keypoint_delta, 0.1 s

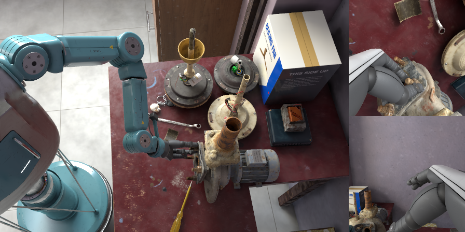R -271 701 -7, 40 60 69, 90 -40 -17, 96, tips 15 -12 123, 21 106 124, 4 106 125. L 68 1114 382, 99 15 5, 15 -99 5, 1, tips 30 -37 123, 16 -59 125, 7 -45 62. Camera 1256, 0 91 41, 100 0 0

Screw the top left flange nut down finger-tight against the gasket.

R500500501 L498502502500504502501496504t478472486i506533482m500500500
